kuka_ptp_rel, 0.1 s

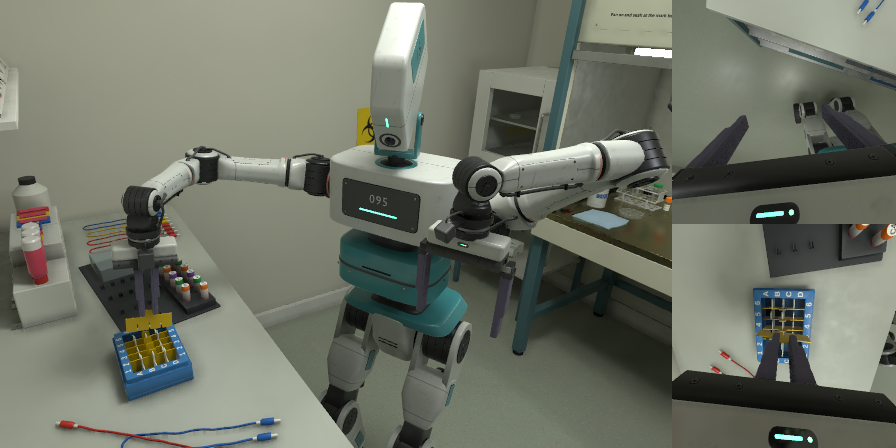R joints 100 53 -97 82 -88 90 -29, 539 -364 153, 7 -4 -100, -84 54 -8, 16. L joints -15 129 35 119 -50 85 -136, 342 278 280, 0 0 -100, 0 -100 0, 128. Torso joints 338. Base. Camera 1074 496 781, -76 -50 -41, -56 83 2

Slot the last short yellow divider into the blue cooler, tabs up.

R: PTP_REL {A1 -0.62, A2 -2.33, A3 0.09, A4 -1.20, A5 -0.30, A6 -0.55, A7 -0.32}
R: GRIP(0.0)
L: PTP_REL {A1 0.07, A2 -0.04, A3 0.00, A4 0.06, A5 0.00, A6 0.02, A7 0.03}
